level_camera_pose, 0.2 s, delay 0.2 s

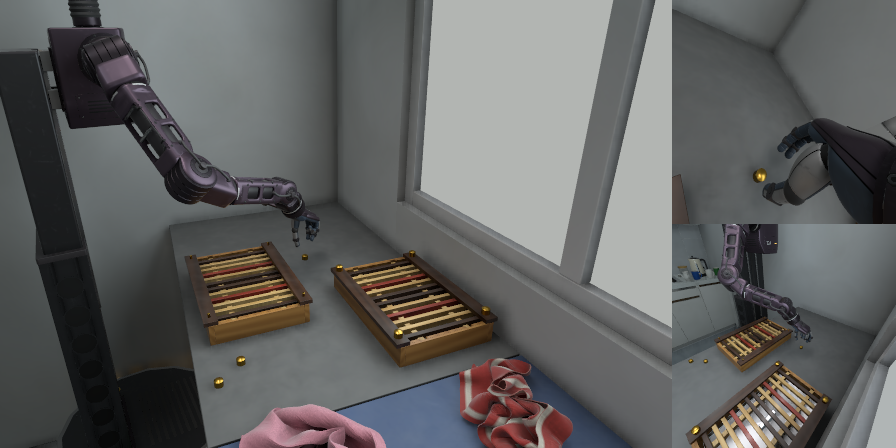R -96 551 1221, -1 100 0, 60 1 80, 42, tips 12 12 105, 20 66 106, 5 66 105, -8 34 56, -18 32 50. Base. Camera 614, 0 38 92, 100 1 0
R476638555499600500560501580042t500500500i500500500m500500500r500500500l500500500 B500500500

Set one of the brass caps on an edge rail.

R476642556499600500560501580042i500501500
